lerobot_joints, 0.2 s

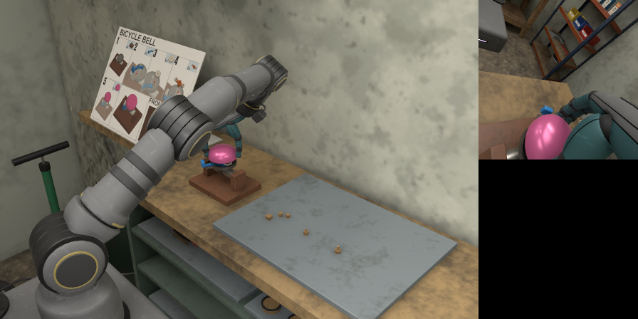R joints 13 49 41 56 5 95 -107, 500 142 97, 0 0 -100, -60 80 0, 60, tips 12 4 105, 17 76 106, 3 78 105. Torso joints 478. Base. Camera -153 -652 634, 58 66 -48, 74 -68 -3
{"j1.pos": 13.2, "j2.pos": 49.5, "j3.pos": 41.2, "j4.pos": 55.8, "j5.pos": 5.2, "j6.pos": 94.9, "j7.pos": -107.1, "grip.pos": 75, "thumb_x.pos": 12.0, "thumb_y.pos": 3.9, "thumb_z.pos": 104.5, "index_x.pos": 17.4, "index_y.pos": 76.1, "index_z.pos": 105.5, "middle_x.pos": 3.5, "middle_y.pos": 77.6, "middle_z.pos": 105.1, "t1.pos": 477.8, "forward.pos": 0.0, "left.pos": 0.0, "turn_left.pos": 0.0}

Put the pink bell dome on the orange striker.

{"j1.pos": 13.5, "j2.pos": 49.7, "j3.pos": 41.0, "j4.pos": 56.7, "j5.pos": 5.1, "j6.pos": 94.0, "j7.pos": -107.7, "grip.pos": 56, "thumb_x.pos": 12.0, "thumb_y.pos": 15.9, "thumb_z.pos": 104.5, "index_x.pos": 17.7, "index_y.pos": 69.5, "index_z.pos": 106.0, "middle_x.pos": 3.2, "middle_y.pos": 72.6, "middle_z.pos": 104.6, "t1.pos": 477.8, "forward.pos": 0.0, "left.pos": 0.0, "turn_left.pos": 0.0}
